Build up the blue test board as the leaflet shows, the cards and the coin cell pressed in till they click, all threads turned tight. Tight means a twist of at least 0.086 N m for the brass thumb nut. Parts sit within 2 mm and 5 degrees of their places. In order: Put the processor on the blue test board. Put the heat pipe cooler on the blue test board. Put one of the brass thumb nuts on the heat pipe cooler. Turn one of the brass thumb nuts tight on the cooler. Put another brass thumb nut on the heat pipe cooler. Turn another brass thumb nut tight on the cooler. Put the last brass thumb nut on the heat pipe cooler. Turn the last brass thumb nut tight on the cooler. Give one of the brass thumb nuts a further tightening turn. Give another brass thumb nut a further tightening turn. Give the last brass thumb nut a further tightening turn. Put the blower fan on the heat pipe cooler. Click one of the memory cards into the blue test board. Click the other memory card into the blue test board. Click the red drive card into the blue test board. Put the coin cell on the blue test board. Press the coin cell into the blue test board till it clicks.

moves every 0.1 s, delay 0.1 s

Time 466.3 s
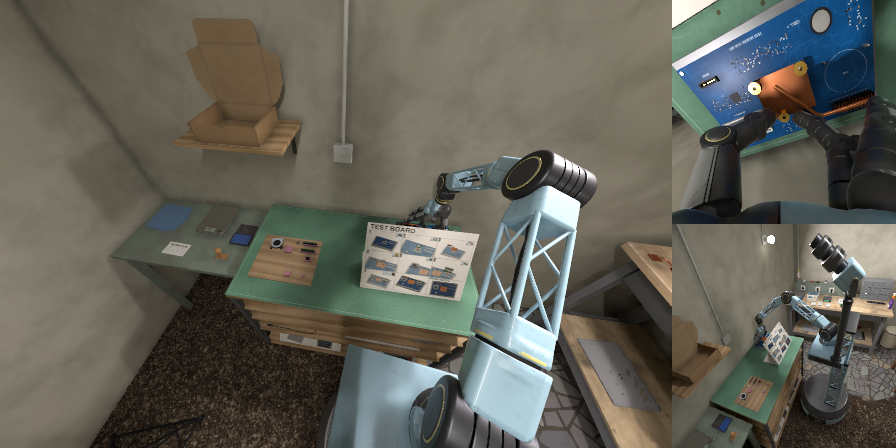C548 R621715435500600500418500557022t500477676i530613667m500522679r470612667e612577343 E515548

R500496500500472500500i500509493r500509492
R501496500500461500500r500506495
R500496500501455500500i500503497
R500498500501451500500e521509492
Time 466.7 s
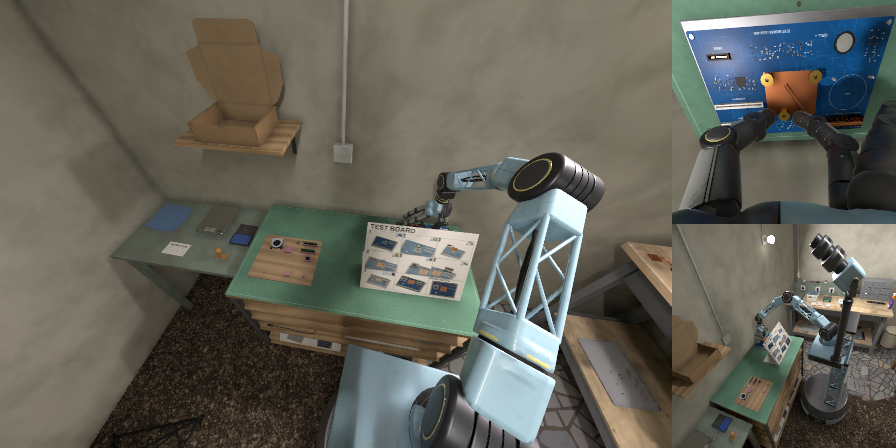C548 R621713435500600500402500518022t500476676i530623659m500522678r470624658e616577342 E515548

R500499500500451500500i500503497
R500501500500451500500i500505496
R500500500500451500500
R500500500501451500500i500502498
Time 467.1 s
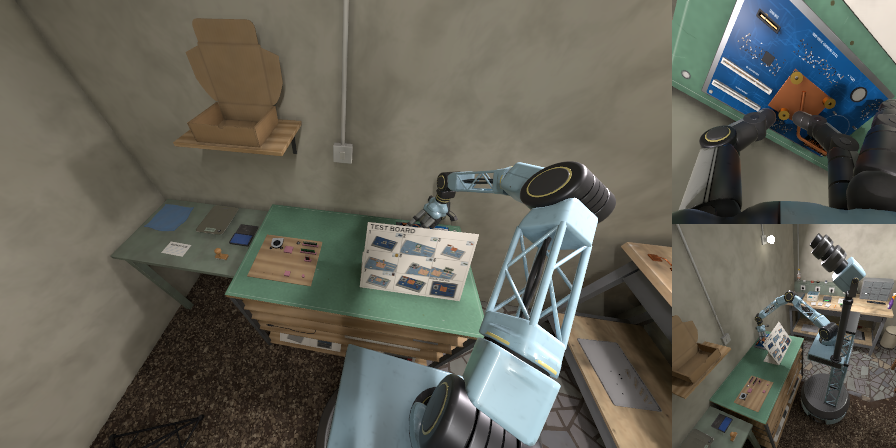C548 R621713435500600500413500451022t500476676i530624658m500522678r470624657e623581339 E515548

R501500500501452500500
R501502500500452500500
R500502501500453500500
R500504500500458501500t500504500m500497500
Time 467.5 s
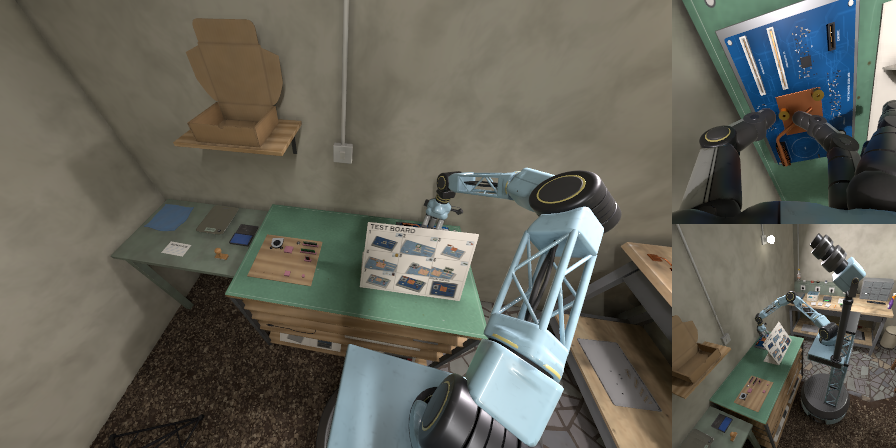C548 R621714435501600500463500407022t500476676i530624657m500522678r470624657e629585337 E515548

R500504500501465501500t500505500m500496500e513513495
R500503500500484500500t500505500m500496500e506508498
R500502500500510500500t500505500m500496500
R499500500500532500500t500500499m500496500
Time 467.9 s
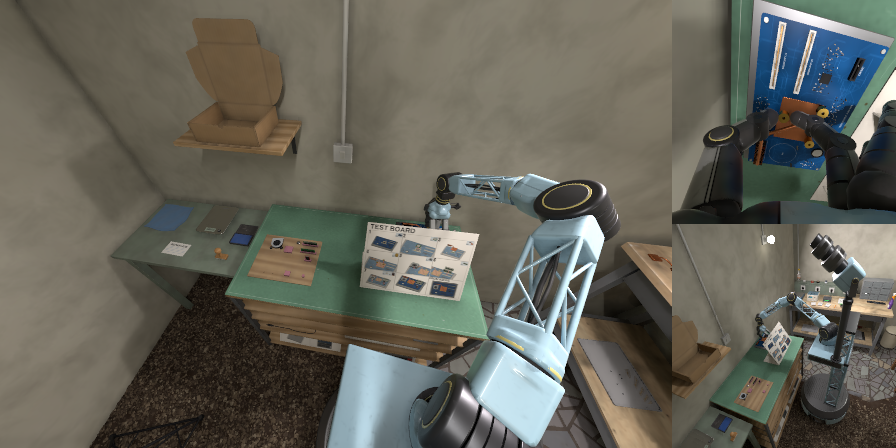C548 R621715436500600500499500400015t500481676i530624657m500518678r470624657e633590335 E515548

R500499499500543500500t500501499m500498499
R500499499500547500500t500504499i500495504m500495498r500496504
R499500500499548500500i500493506r500493506
R500499500499548500500t500504499i500492506r500493506e486490506
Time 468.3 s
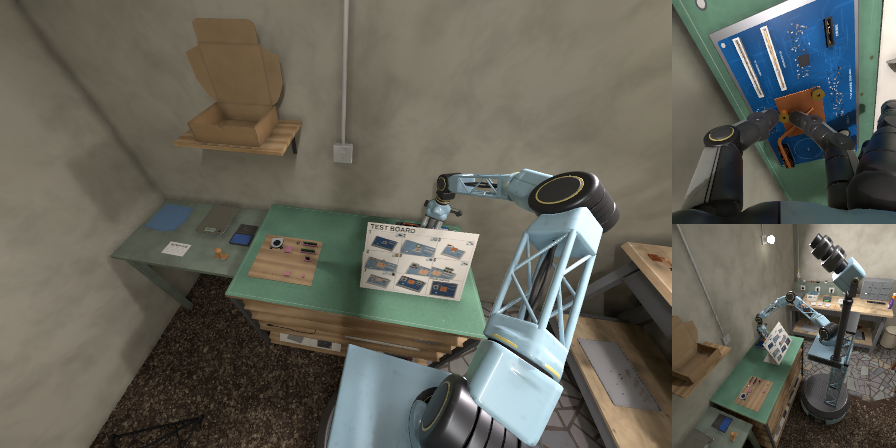C548 R621715435500600500443500418012t500481676i530622659m500517678r470622659e629586337 E515548

R500500500499548500500i500492506r500493505
R500500499500549499500i500492506r500494504
R499499500500549499500i500492505m500495498r500495504
R500499500499549500500i500493504r500493504
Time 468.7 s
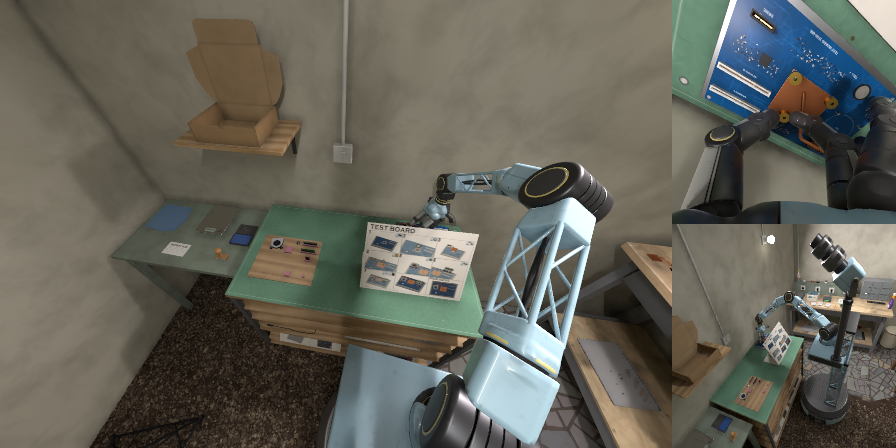C548 R621715435500600500404500472012t500482676i530612667m500517678r470613666e623582339 E515548

R500499500499548500500i500495503r500495503
R500500500500545500500r500498501e487494505
R500500500500538500500t500502499i500500501m500497499r500502499
R501500499500529500500t500499500i500501499m500500501r500503499
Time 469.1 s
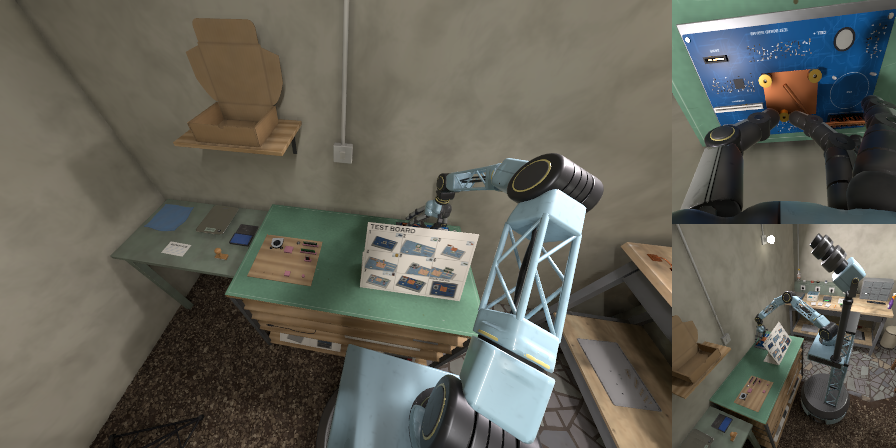C548 R621715435500600500407500537012t500482676i530606670m500517677r470609669e616578342 E515548

R500499500500519500500i500501499m500501500
Rt500499500
Rt500499500m500501499
Rt500498500
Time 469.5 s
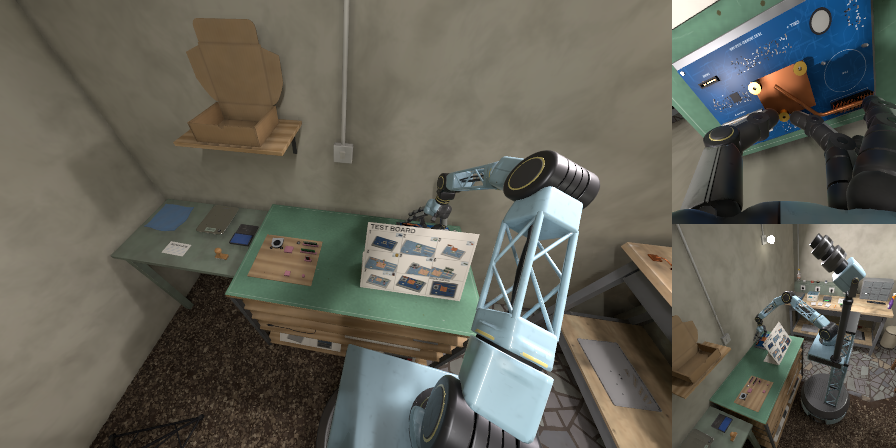C548 R621714435500600500418500557015t500481676i530607670m500519678r470611668e613577343 E515548

Rt500497500m500503500
R500500500500498500500t500496500i500505497m500502500r500503497
R501499500500487500500i500511493r500506495
R501498500500474500500i500513491r500508493
R500497500500462500500i500510492m500501501r500510492
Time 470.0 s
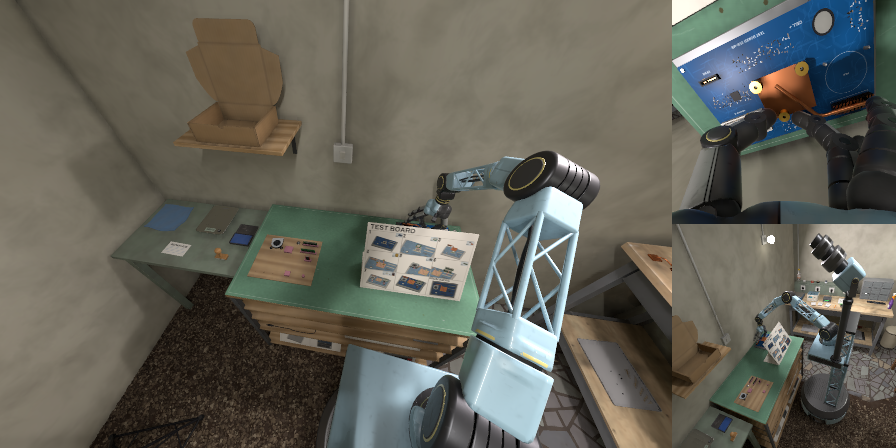C548 R621714435500600500414500551021t500477676i530613666m500521677r470613666e614577342 E515548

R500497500500455500500i500506494r500508494
R499498500500451500500i500504496r500505496
R501499500500451500500
R500500500501451500500r500501499
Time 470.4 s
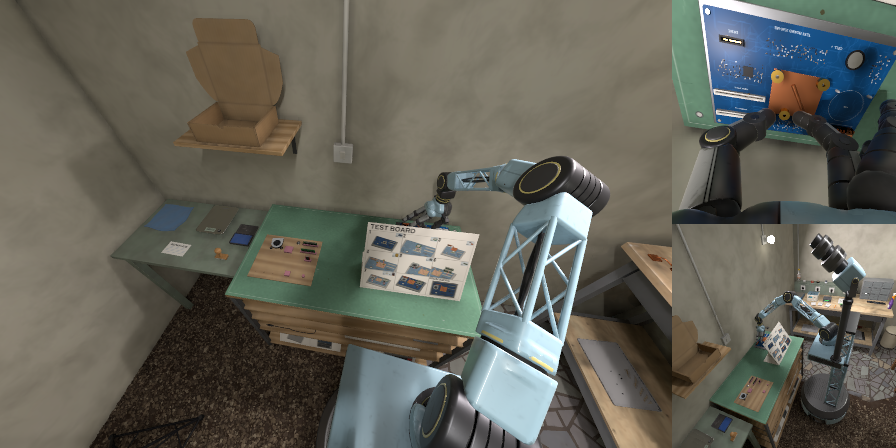C548 R621713435500600500400500494022t500476676i530623658m500522678r470624658e620579340 E515548

R500500500501451500500
R500500500500451500500r500503497
R500500500500452500500
R500501500500452501500i500501500
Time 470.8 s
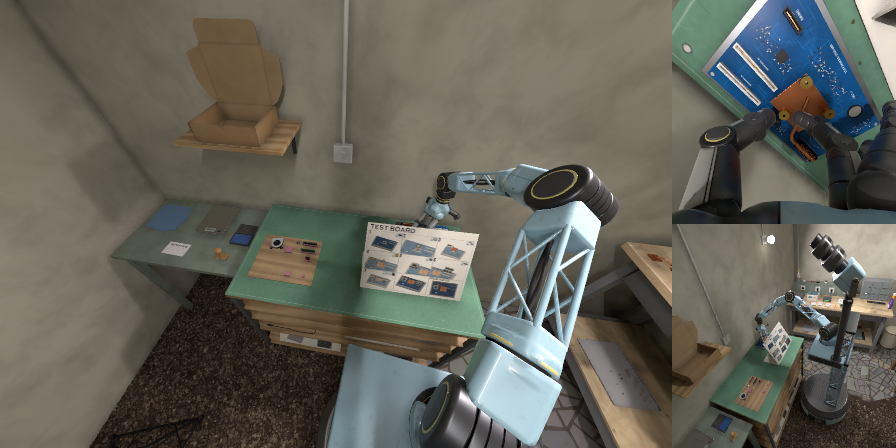C548 R621713435500600500427500432022t500476676i530624657m500522678r470623659e626583338 E515548

R500502500501453501500r500503497e517515494
R501504500501457500500t500503500m500496500r500502498
R501504500501464500500t500505500m500494500
R499503500m500494500
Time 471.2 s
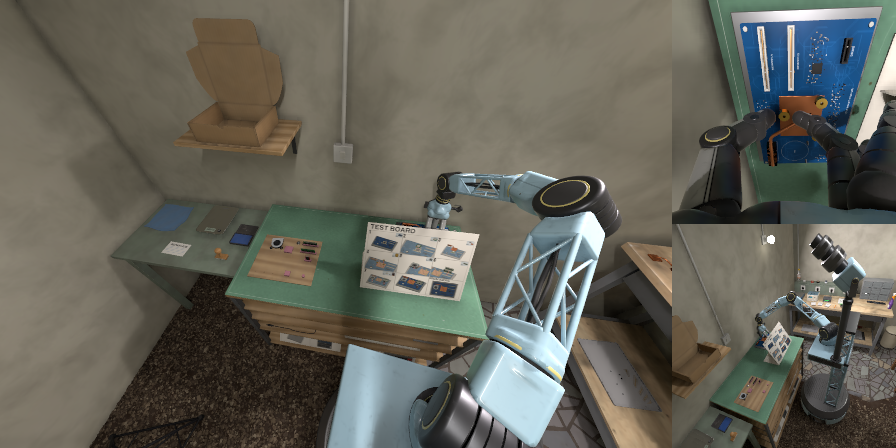C548 R621714435500600500483500401021t500477676i530625657m500521678r470622659e632589335 E515548

R500501500500508500500t500505500m500495500r500503497
R500500500500530500500t500501500m500497499
R499500500499542500500t500503499i500497502m500493497r500501499
R499500500499546500500i500494505r500498502e488491505
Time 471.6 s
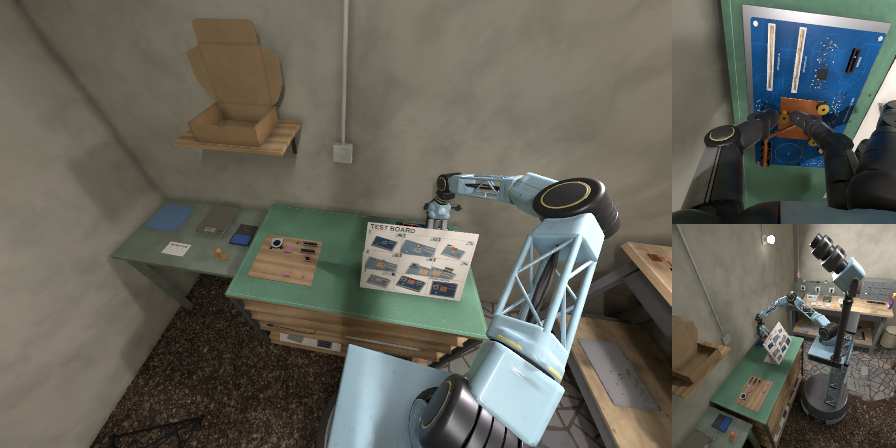C548 R621715435500600500482500402013t500481676i530625657m500517679r470621660e632589336 E515548

R500500500499548500500t500504498i500493506m500493497r500496503
R500499500500548500500i500492506m500493498r500496503
R500499500500548500500i500492506
R500500500499549499500t500503499i500492505r500495504
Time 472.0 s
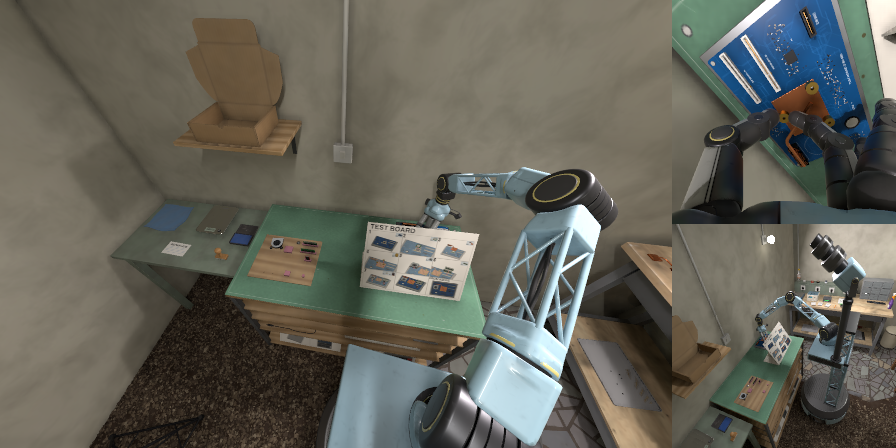C548 R621715435500600500426500433012t500482675i530617663m500516678r470616664e627584338 E515548

R500499500499550500500i500492505r500495504
R500500500499550500500i500494504r500497502
R501499500500548500500i500496503r500501499e486492505
R501500500500545499500
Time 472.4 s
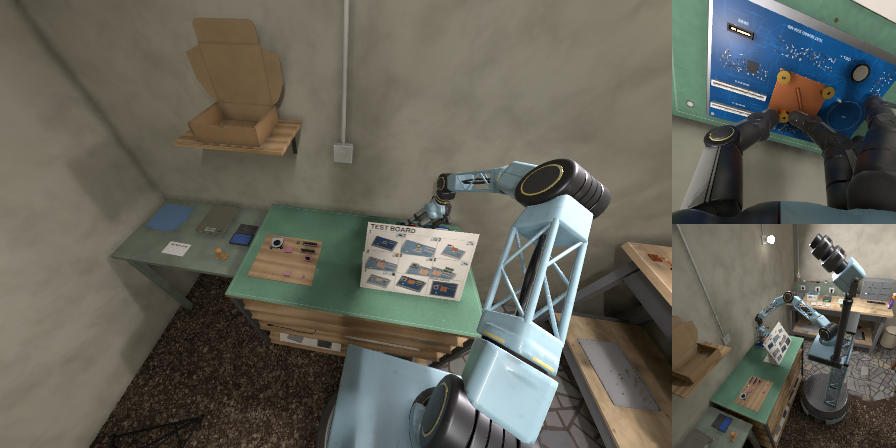C548 R621715435500600500400500496012t500482675i530608669m500516678r470612668e620580341 E515548

R501500500500539500500t500502500i500499500m500496499r500503498
R501500500500530500500t500501500i500501499m500499500r500502499
R501499500499520500500t500499500m500501500
hold
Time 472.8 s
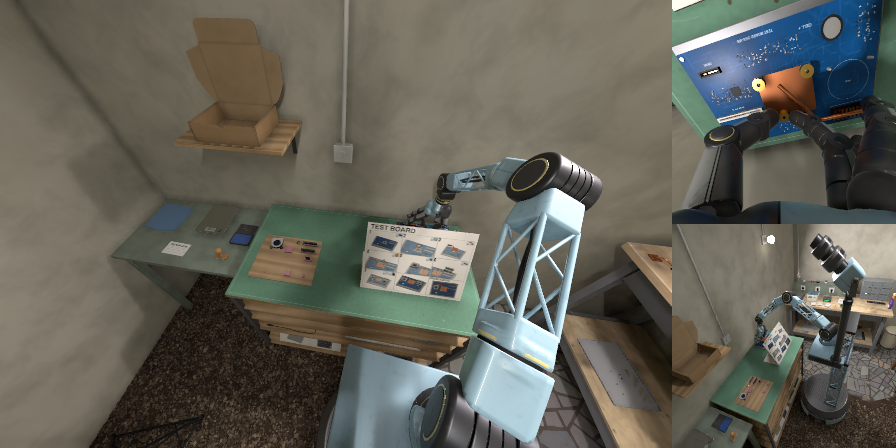C548 R621715435500600501413500550012t500481676i530606671m500517679r470611668e615577342 E515548

R500500500500503500500t500498500m500500499
Rt500498500m500500499
Rt500496500m500503500
Rt500497500m500504500
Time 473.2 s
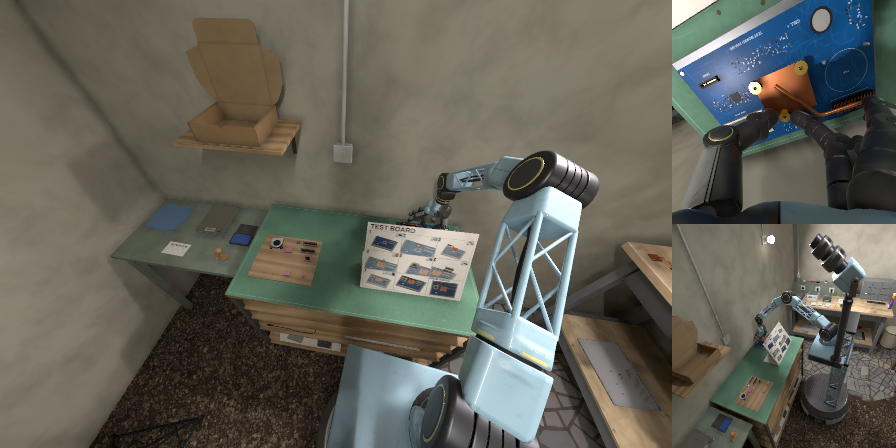C548 R621715435500600500418500557016t500480676i530607670m500519679r470611668e613577343 E515548

Rm500503500
R500500499500499500500i500509494r500506495
R500499500500490500500t500499500i500513491m500500499r500510492
R499497500500477500500i500513491r500510492
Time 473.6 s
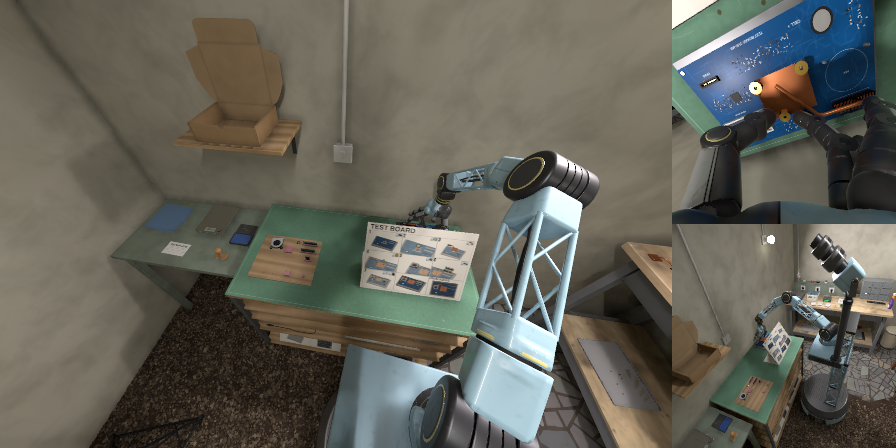C548 R621715435500600500418500557022t500477676i530609669m500522679r470613667e613577343 E515548

R499496500500465500500i500509493r500507494
R500496500500457500500i500505496r500504496
R500498500500452500500i500502498
R500499500501451500500i500503497r500502498
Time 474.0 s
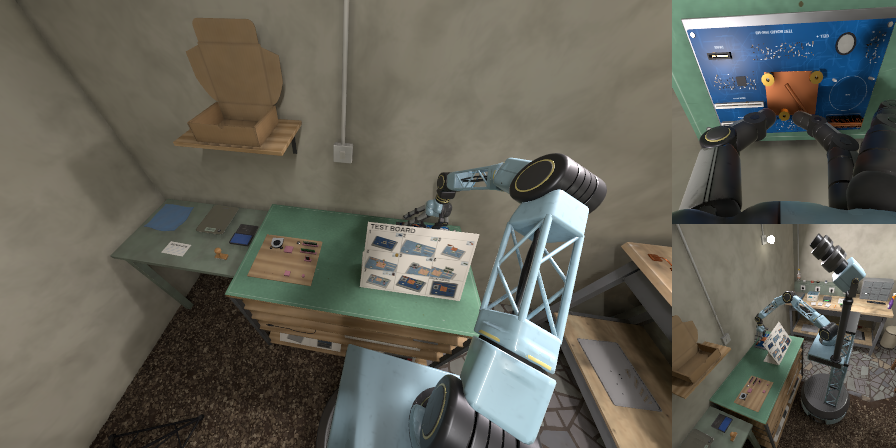C548 R621713435500600500401500517022t500477676i530622660m500522678r470622659e618578341 E515548

R499500500501451500500
R500500500500451500500i500504497
R500500501500451500500e519514494
R501501501500452501500i500502498
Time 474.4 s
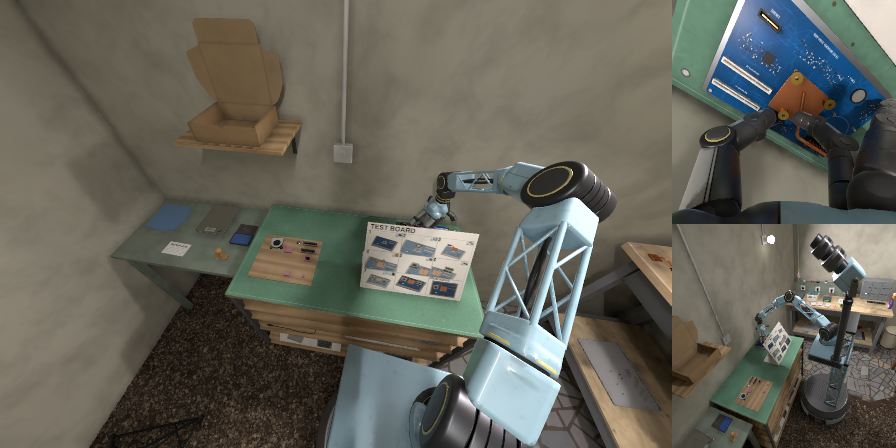C548 R621713435500600500414500450022t500477676i530622659m500522678r470624657e624581339 E515548

R501501500501452501500
R500502500501453500500
R499503500501455500500t500502500m500499500
R499504500500462500500t500505500m500496500
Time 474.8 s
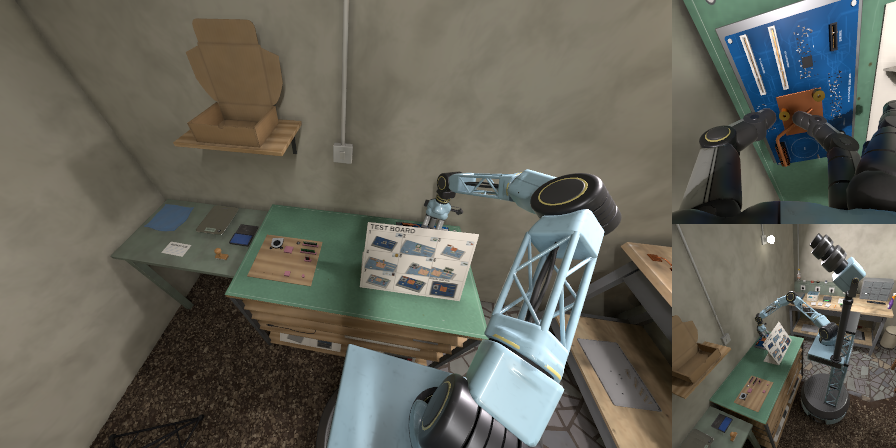C548 R621714435500600500464500407022t500477676i530625657m500522678r470624657e631587336 E515548

R500504500500474500500
R500502500500500500500t500505500m500496500
R500500499500524500500t500504500m500496500
R500499499500540500500t500499500m500496500
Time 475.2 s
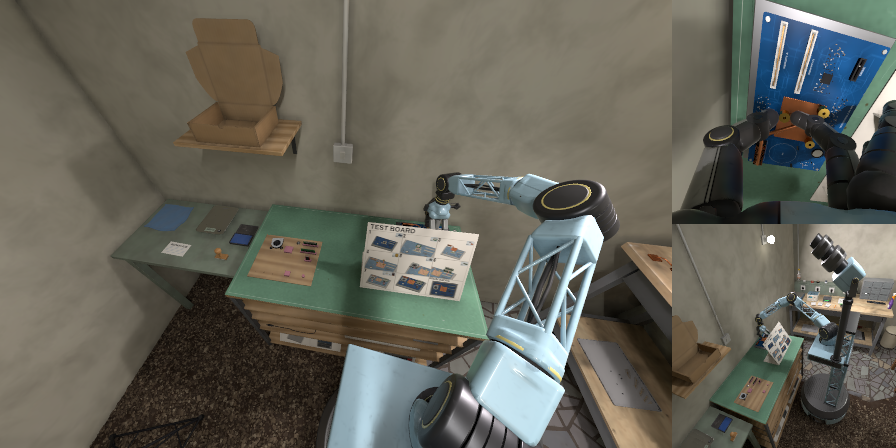C548 R621715435500600500498500400014t500481676i530625657m500518678r470624657e633590335 E515548

R500499499500545500500t500502499m500498499e490490504
R499500500500547500500t500505498i500494505m500495498r500495505
R500500500499548500500i500493506r500493506
R500499500499548500500i500492506r500493506
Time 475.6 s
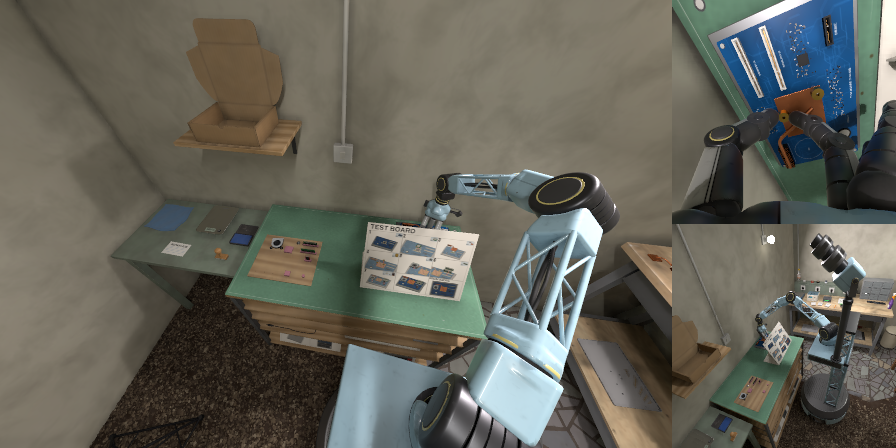C548 R621715435500600500442500418012t500481676i530623658m500517678r470624658e629586337 E515548

R500499499499549500500i500492506r500493505
R500499499500549500500i500492506r500493505
R500500500500550500500i500492505r500493505
R500500499499549500500i500494504m500495498r500493505e484492506
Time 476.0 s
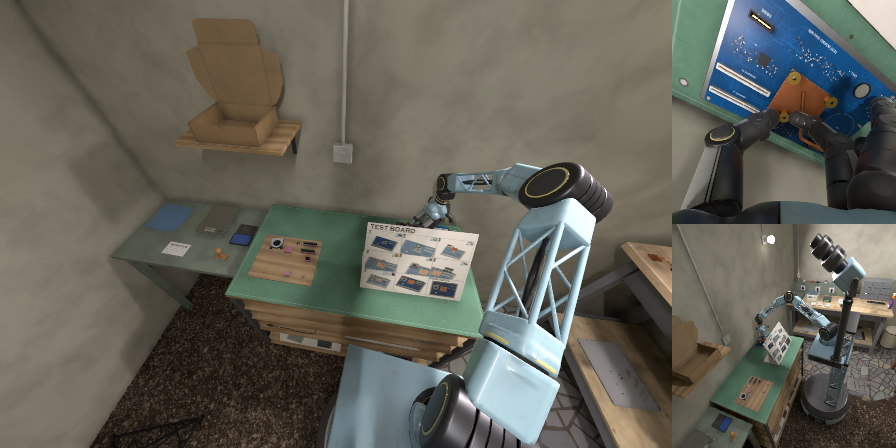C548 R621715435500600500404500474012t500482676i530613666m500517678r470614665e622581339 E515548

R500499500499546500500i500495503
R500499500499541500500t500503499i500498501m500496499r500498501
R500499499500533500500t500501500i500501499m500499500r500502499
R500500500500523499500t500499500i500503498m500501500r500503498
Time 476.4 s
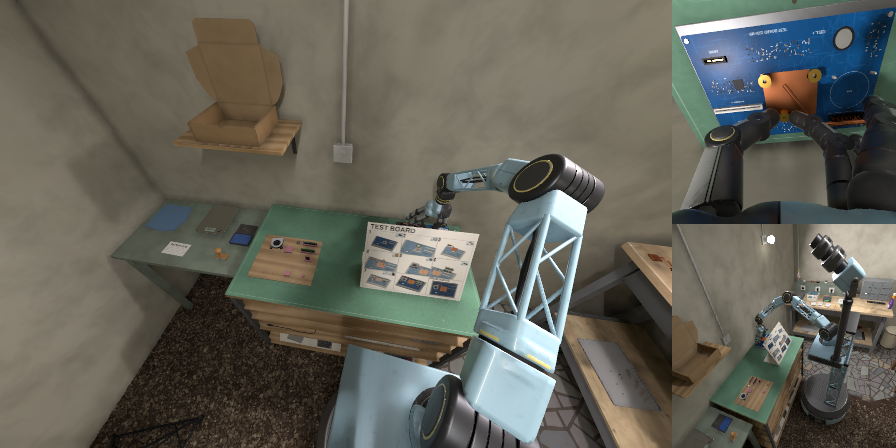C548 R621715435500600500407500537012t500482676i530606670m500517678r470608670e616578342 E515548

R500500500500512499500r500503498
R500500500t500498500
Rm500501500
Rt500496500m500503500
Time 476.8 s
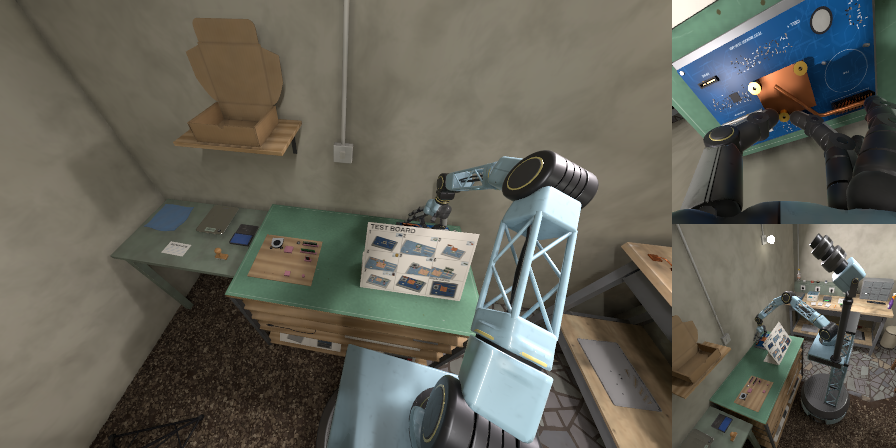C548 R621715435500600500418500557015t500480676i530609669m500518678r470611668e613577343 E515548

R500500500500500500500t500497500m500503500
Ri500502499r500501499
R500498500500492500500i500509494m500501500r500507495
R500497500500479500500t500499500i500511492r500510492
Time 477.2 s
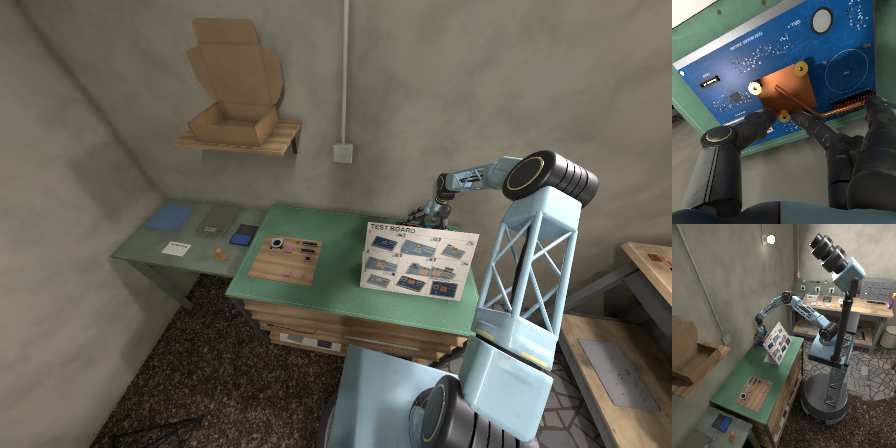C548 R621715435500600500418500557021t500477676i530610668m500521678r470611667e613577343 E515548

R500496500500466500500i500510492r500510492
R500496500500457501500i500507494
R500497500500452501500i500505496r500504497
R500499500500451500500r500502498
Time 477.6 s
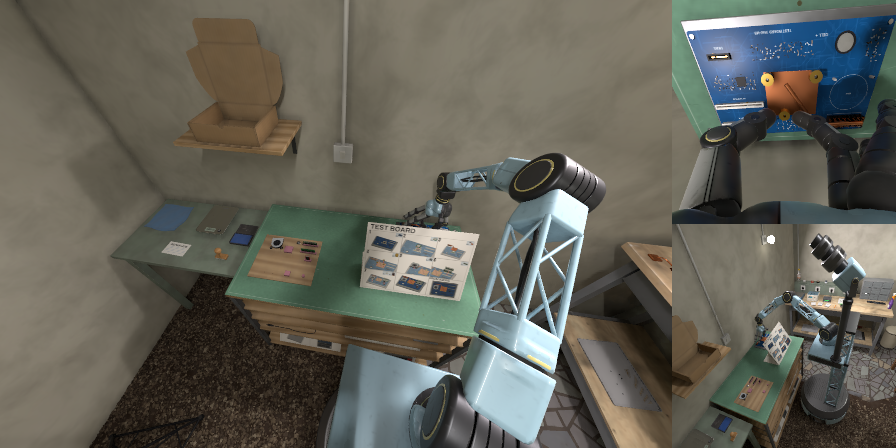C548 R621713435500600500402500518022t500477676i530621659m500521678r470622659e617578341 E515548

R500500500501451500500r500501499e519511493
R500500500501451500500
R501500500501451500500
R500500500500452500500
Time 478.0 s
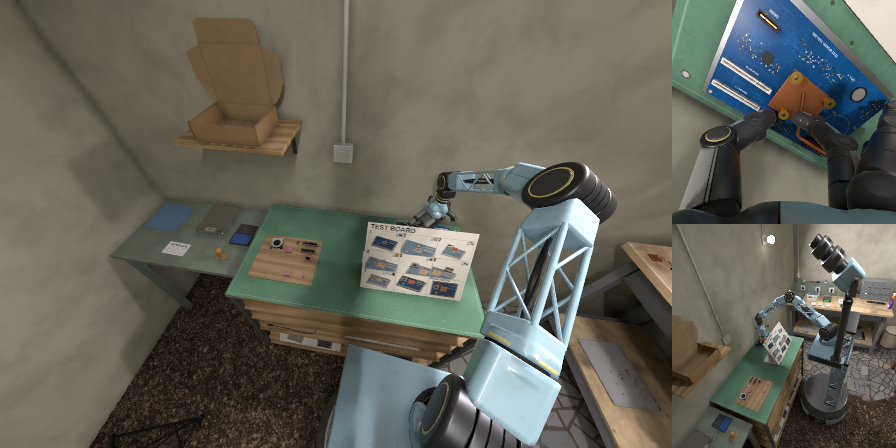C548 R621713435500600500413500451022t500477676i530625657m500521678r470624657e625582338 E515548

R500501500500452500500
R500502500500452500500
R500503500500454500500t500502500m500498500
R500504501501461501500t500505500m500495500e514514495
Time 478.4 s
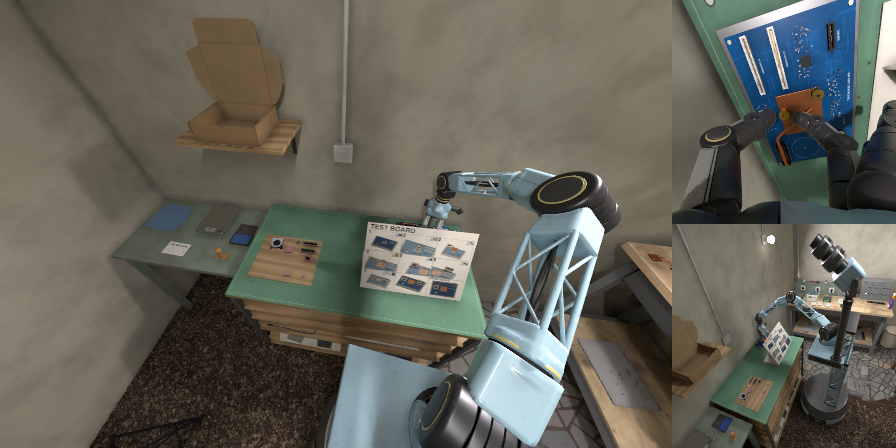C548 R621713435500600500463500407022t500477676i530625657m500521678r470624657e630586336 E515548

R500503501501473501500t500505500m500495500e511511496
R501503499500498500500t500505500m500495500
R500500500500522500500t500502499m500497499
R499500500500538500500t500504498i500496504m500494497r500495505
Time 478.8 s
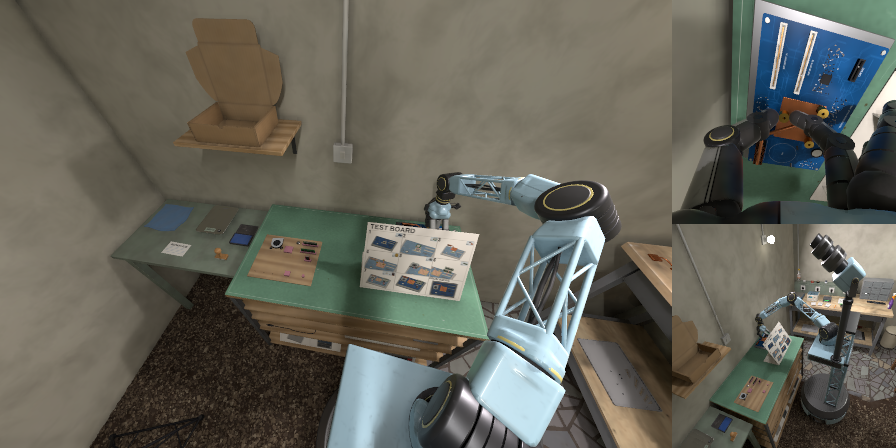C548 R621715435500600500498500400013t500481676i530624657m500517678r470624657e633590335 E515548

R500500499500545500500i500493506r500493506
R499500500499548500500t500504499i500493506m500493498r500493506e487489505
R499499500499548500500i500493505r500493506
R500499500499548500500i500494504r500493505
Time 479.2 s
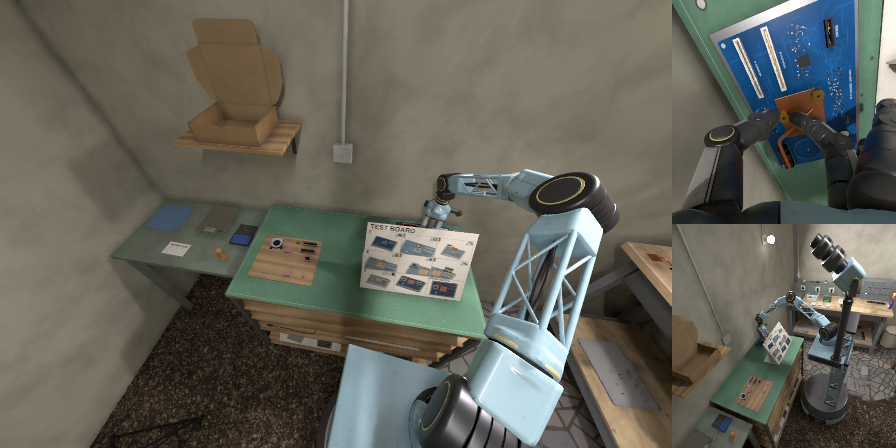C548 R621715435500600500443500418011t500482675i530619662m500516677r470618662e629586337 E515548

R500500499500548500500i500494504r500496503
R500500499499549499500i500493505r500498501
R500500500499550499500i500493504r500497502
R500500500499549500500e485493506
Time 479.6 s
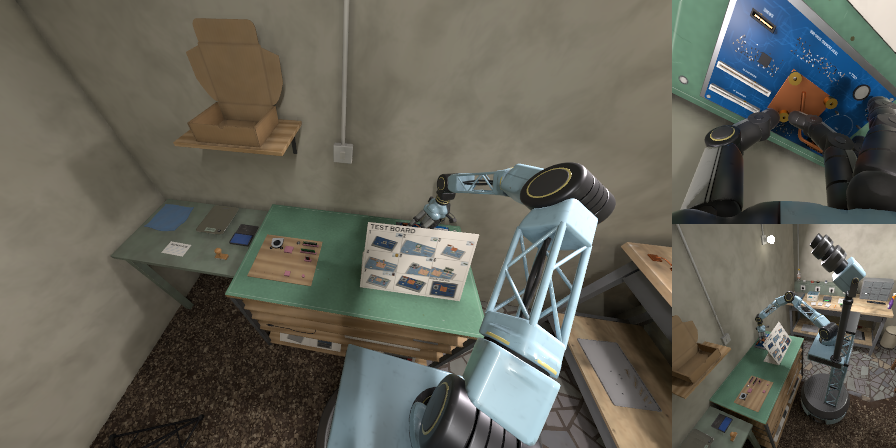C548 R621715435500600500404500472011t500482676i530611668m500516678r470612667e623581339 E515548

R501500500500546500500r500496502
R501500499500542500500t500503499m500496498r500498501
R500500500500534500500t500501500m500498500r500501499
R500500500500525500500t500499500i500501500m500499500r500503498
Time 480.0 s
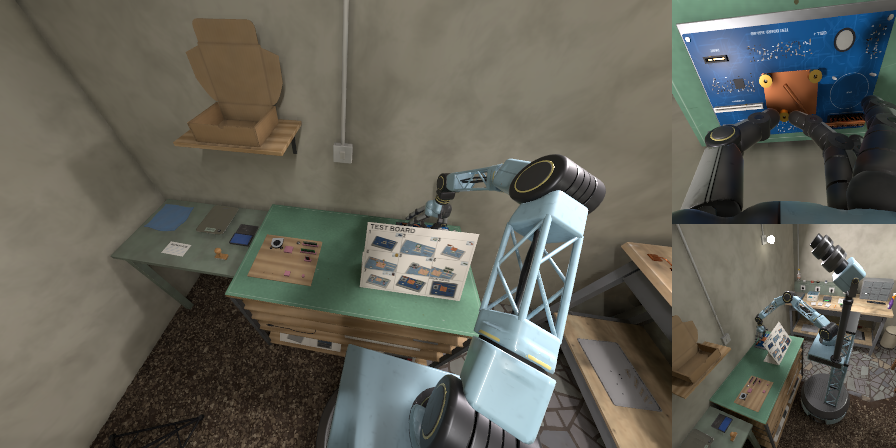C548 R621715435500600500407500536011t500482676i530606670m500517678r470608669e616578342 E515548

R501500500500514500500t500499500m500501500
Rt500498500
hold
Rt500496500m500502500
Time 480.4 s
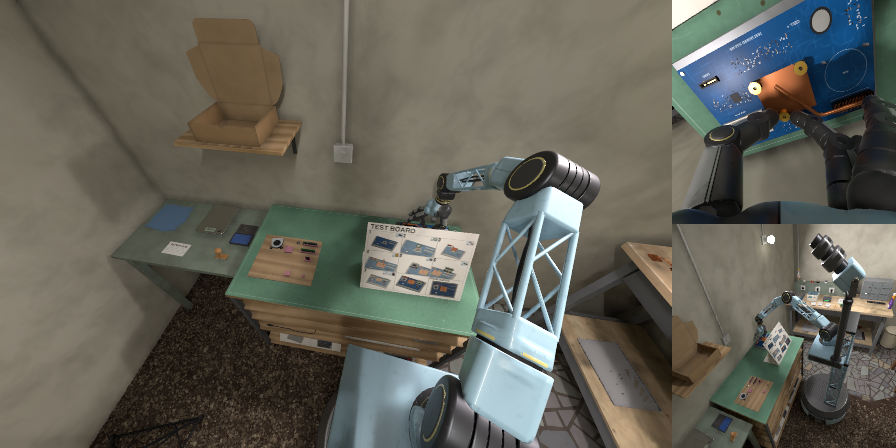C548 R621715435500600500418500557014t500481676i530607670m500518678r470610668e614577343 E515548

R500499499t500496500m500504500
Rm500504499
Ri500506496m500502500r500505497
R499499500500491500500i500511492r500509493
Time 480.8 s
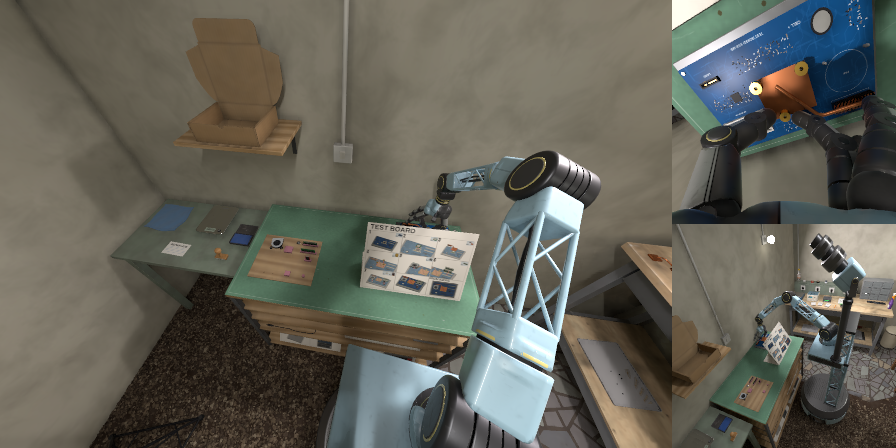C548 R621714435500600500418500557021t500477676i530607670m500521678r470611668e614577342 E515548

R499498500500479500500i500513490r500510492
R500497500500466500500i500511492m500499500r500508493
R501497500500457500500i500507494r500506496
R500497501500452500500i500504497
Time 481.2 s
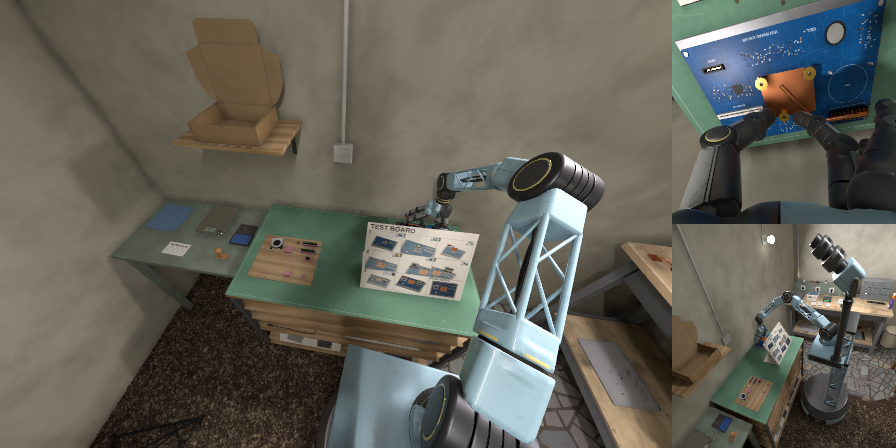C548 R621714435500600500406500534023t500476676i530620660m500522678r470621660e616577341 E515548

R500499500500451500500r500502499
R499500500501451500500i500504496
R500501500501451500500i500502498
R500500501500452500500e518513493
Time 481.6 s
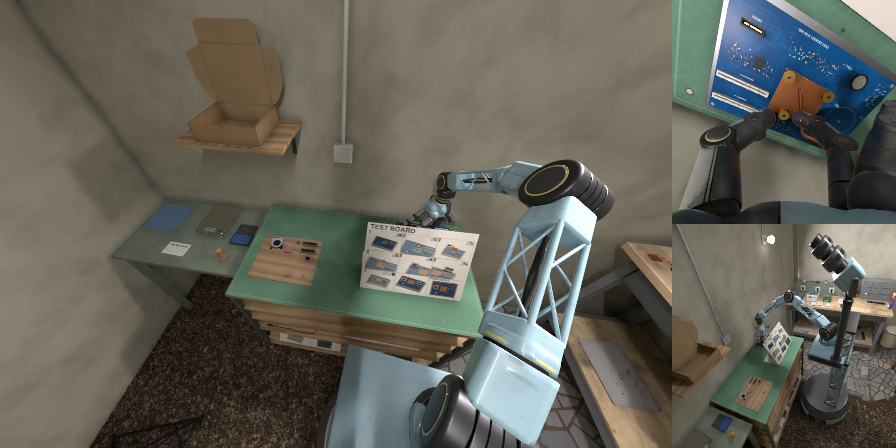C548 R621713435500600500406500467022t500476676i530624658m500522678r470625657e623581339 E515548

R500500501500452500500i500503497
R500501500500452501500
R500501500501452501500
R501503500501454500500t500502500i500502498m500498500
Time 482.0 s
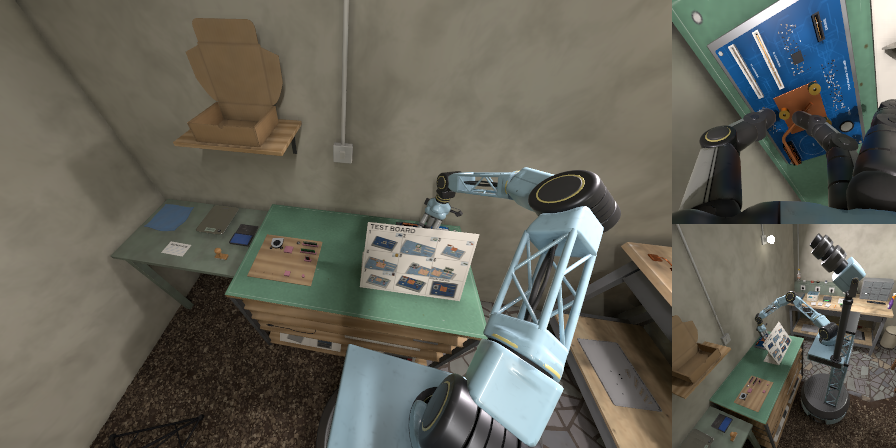C548 R621713435500600500448500415022t500476676i530622659m500522678r470625657e629586336 E515548

R500504500501461500500t500505500m500494500
R500504500500473500500t500505500
R500502500500497500500t500505500m500494500
R500500500500521500500t500502499m500497499
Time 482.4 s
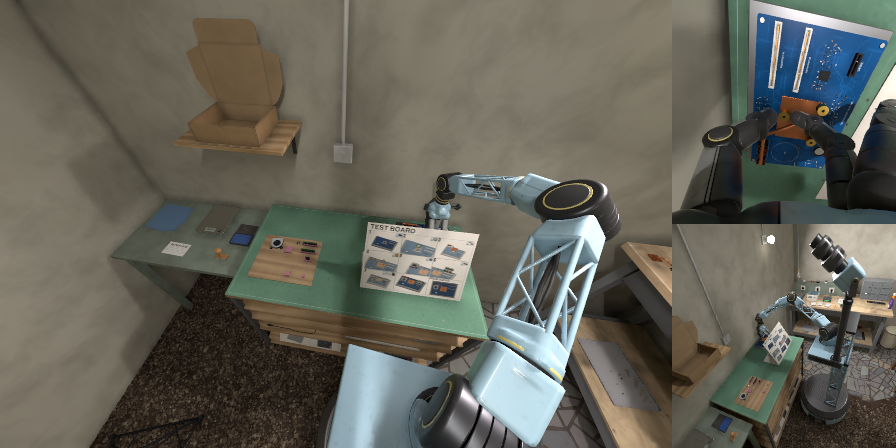C548 R621715435500600500499500400015t500480676i530622660m500517678r470625657e634590335 E515548

R499500499500539500500t500503498i500500499m500493497r500497502e491491504
R499500500499546500500i500497502r500494505
R500500500499548500500t500504499i500496503r500493506
R499499500500547500500i500498501r500492506
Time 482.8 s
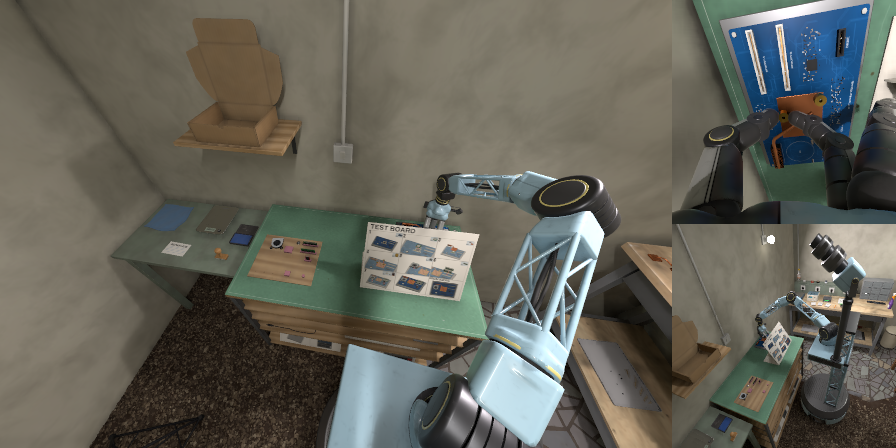C548 R621715435500600500458500409012t500481675i530617663m500516678r470621660e631588336 E515548

R500499500500548500500i500501500r500492506
R500500500499549500500r500493505e485490505
R500500500499549500500i500502498r500493504
R500499500499549499500i500499501
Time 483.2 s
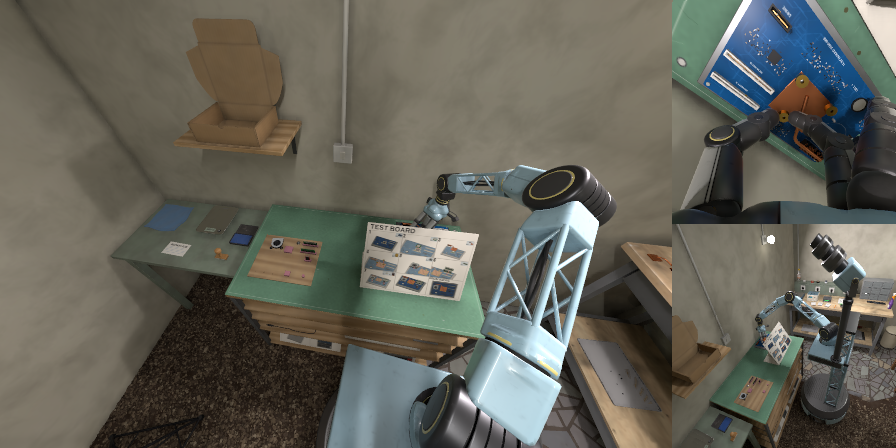C548 R621715435500600500410500456011t500482676i530613667m500516678r470612667e625583339 E515548

R500499499499549500500i500496503r500496502
R500500500500547500500
R501500500500542500500t500503499i500500499m500495499e487493504
R501499500500533500500t500501500i500502498m500498500
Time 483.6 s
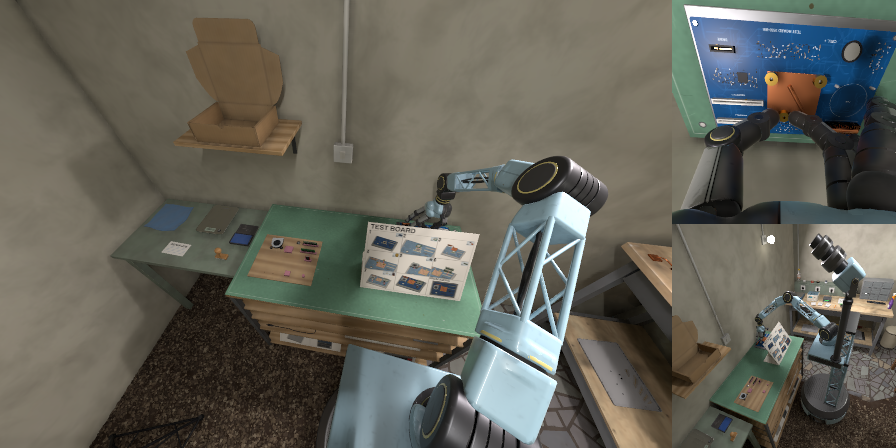C548 R621715435500600500403500523011t500482676i530611668m500516678r470606670e618579341 E515548

R501500500499525500500t500499500i500503498m500500499r500501500
R500500500500514500500i500501500m500500499
Rt500499500i500501500m500501500
R500499499500500500500t500498500m500501500
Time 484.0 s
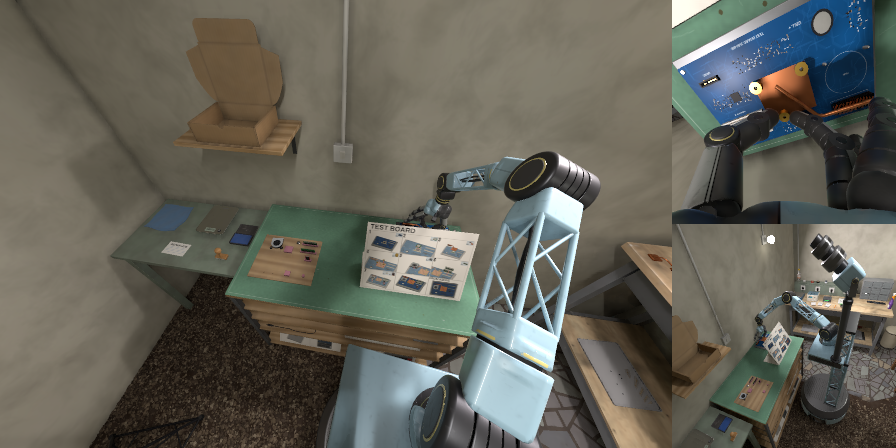C548 R621714435500600500418500557014t500481676i530614666m500518678r470607670e614577343 E515548

Rt500496500m500503500
R500500500m500503500
Ri500501499r500501499
R500499500500493500500i500506495r500509494
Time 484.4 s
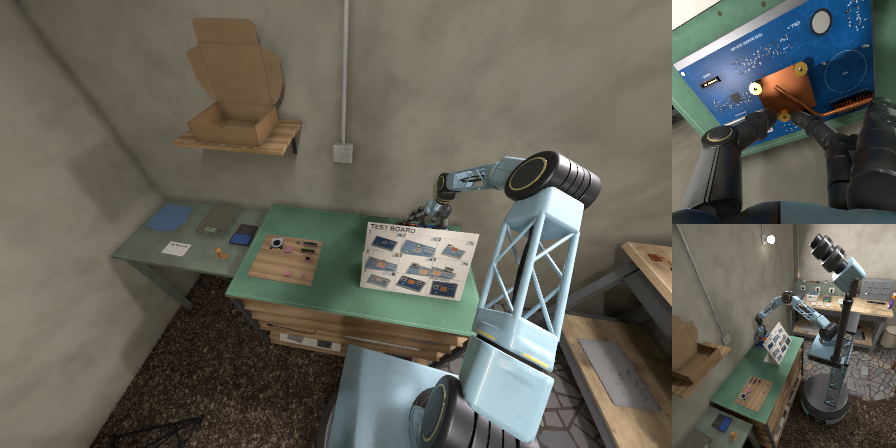C548 R621714435500600500418500557019t500478676i530613667m500520678r470607670e614577342 E515548

R500498500500480500500i500505496r500513491
R500497500500467500500r500512491
R501497500500458500500i500505496r500508493
R499497500501453500500i500505496
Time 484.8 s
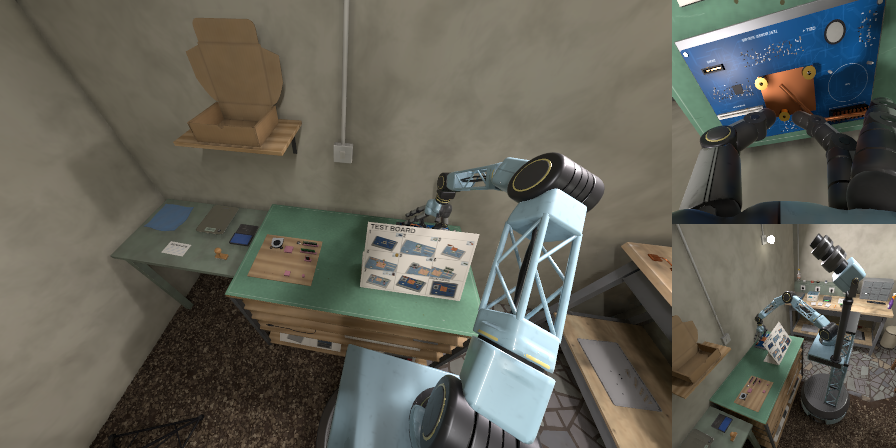C548 R621714435500600500406500535022t500477676i530615665m500521678r470619662e617578341 E515548

R500499500501451500500i500505496r500503497
R500500500501451500500i500505496r500502498
R500500500500451500500i500505495e519513494
R500500500500451500500i500505496
